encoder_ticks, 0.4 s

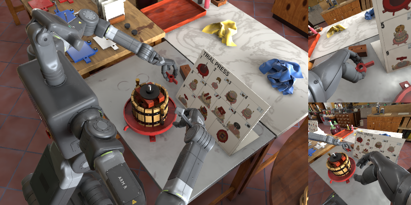R joints 66 100 -64 129 127 -42 14, 318 -254 301, -17 65 -74, 97 26 0, 27, tips 15 26 125, 23 67 125, 6 68 125, -10 40 66, -21 39 60. L joints 80 36 -107 86 45 -35 87, 576 117 61, 2 -34 -94, -100 -5 0, 26, tips 14 -25 124, 24 -66 126, 7 -67 125, -10 -42 56, -22 -41 51. Torso joints 341. Base. Camera -122 -719 1185, 36 51 -78, 81 -58 0
2793,3189,1315,3515,3491,1566,2204,27,15,26,125,23,67,125,6,68,125,-10,40,66,-21,39,60,2960,2457,828,3026,2562,1650,3043,26,14,-25,124,24,-66,126,7,-67,125,-10,-42,56,-22,-41,51,341,0,0,2048

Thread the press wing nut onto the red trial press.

2795,3190,1318,3515,3492,1563,2207,27,15,25,125,23,67,125,6,68,125,-10,40,66,-21,39,60,3083,2508,802,3163,2698,1632,2928,11,17,-41,120,23,-57,123,6,-61,123,-11,-43,56,-22,-42,51,339,0,0,2048
